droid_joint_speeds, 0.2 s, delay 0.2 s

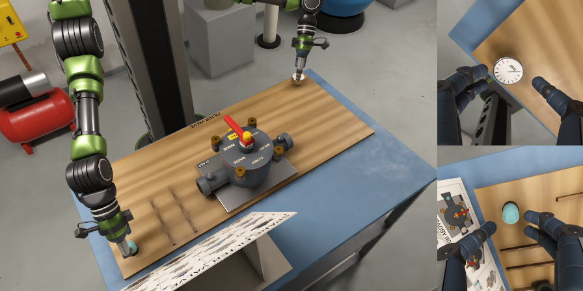R joints 20 26 50 14 -38 158, 639 -409 87, -1 0 -100, -99 11 1, 36, tips 0 -27 145, 12 26 147, -12 26 146. L joints 45 -9 93 40 -85 86, 357 396 80, 1 1 -100, 71 -71 0, 59, tips 0 39 145, 12 -37 146, -12 -38 147. Torso joints 811. Base. Camera 1060 -338 903, -54 28 -79, 52 86 -5

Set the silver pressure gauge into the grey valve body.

[0.00, 0.00, 0.00, 0.00, 0.00, 0.00, 0.71, 0.000, 0.000, 0.000, 0.000, 0.000, 0.000, 0.000, 0.000, 0.000, -0.01, 0.05, -0.23, 0.02, 0.15, -0.12, 0.57, 0.000, -0.021, 0.000, 0.000, 0.022, 0.000, 0.000, 0.022, 0.000, 0.000, 0.000, 0.000, 0.00]
